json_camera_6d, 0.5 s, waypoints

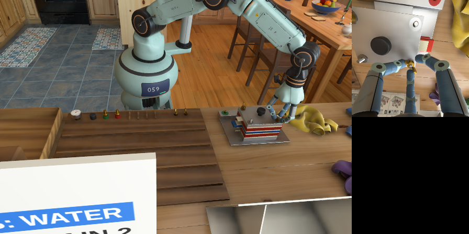R 392 1 919, -5 77 64, 96 22 -19, 23, tips 0 -18 145, 25 5 147, -12 7 143. Base. Camera 681, 5 -77 -63
{"arm": {"position": [0.392, 0.001, 0.919], "rotation": [0.287, -0.601, 0.746, 0.957, 0.216, -0.193], "gripper": 0.023, "thumb": [0.000, -0.018, 0.145], "index": [0.025, 0.005, 0.147], "middle": [-0.012, 0.007, 0.143]}, "base": [0.000, 0.000, 0.000]}

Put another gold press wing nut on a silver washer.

{"arm": {"position": [0.342, -0.044, 0.909], "rotation": [0.284, -0.602, 0.746, 0.958, 0.215, -0.191], "gripper": 0.034, "thumb": [0.000, -0.025, 0.147], "index": [0.022, 0.011, 0.146], "middle": [-0.021, 0.012, 0.146]}, "base": [0.000, 0.000, -0.001]}
